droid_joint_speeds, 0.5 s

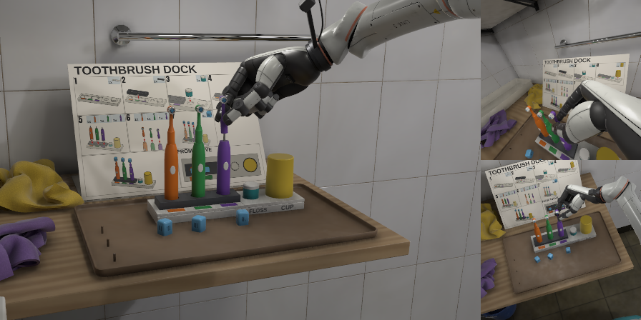R joints 17 7 97 40 67 -41, 668 49 995, 2 73 -68, 100 -5 -3, 0, tips 23 52 177, 23 79 178, 9 63 93, -15 60 83, -31 58 75. Torso joints 288. Camera -197 671 1190, 77 -58 -26, -60 -80 3

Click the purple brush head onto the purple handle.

[0.01, 0.07, -0.07, -0.03, 0.12, -0.11, 1.00, -0.003, 0.013, -0.005, 0.001, -0.012, -0.004, 0.000, 0.000, 0.000, 0.000, 0.000, 0.000, 0.000, 0.000, -0.002, 0.000]
